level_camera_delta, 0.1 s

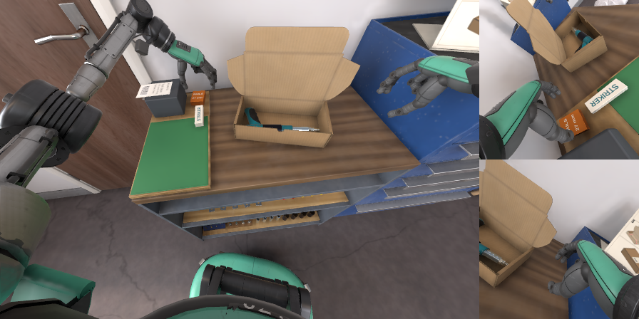R 345 253 329, -15 94 31, -1 -31 95, 50, tips 15 15 124, 24 79 126, 7 80 125, -10 40 66, -22 39 59. L -160 314 538, -1 100 9, -100 0 -4, 82, tips 15 2 124, 24 -96 125, 6 -95 125, -10 -40 66, -21 -39 60. Base. Head 12 42. Camera 1178, -4 83 56, 100 5 0

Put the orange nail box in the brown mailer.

R500500500500500500501t500500500i500501500m500500500r500500500l500500500 L500505503502507500501t500500500i500500500m500499500r500500500l500499499 B500500500
